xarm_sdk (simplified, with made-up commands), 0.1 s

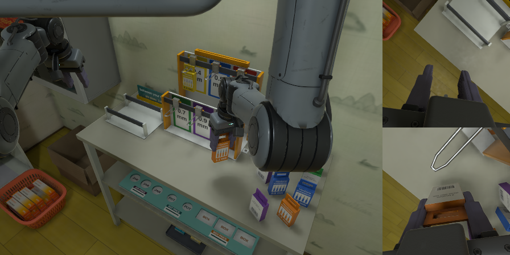R 255 -190 159, 1 9 -100, 40 -92 -7, 51. L 366 270 322, 34 0 -94, 0 -100 0, 40. Base. Camera -356 -109 753, 76 2 -65, 2 -100 -1
right.set_servo_cartesian([255.3, -190.5, 159.2, -175.8, -2.7, 23.2])
right.set_gripper_position(463)
left.set_servo_cartesian([366.1, 270.5, 321.9, 179.9, -20.0, 0.0])
left.set_gripper_position(363)
base.move(0.0, 0.0, 0.0)

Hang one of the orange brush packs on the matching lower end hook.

right.set_servo_cartesian([263.9, -176.1, 158.5, -178.2, -2.8, 4.5])
right.set_gripper_position(448)
left.set_servo_cartesian([366.0, 270.8, 322.0, 179.9, -20.0, 0.0])
base.move(0.1, 0.1, 0.0)
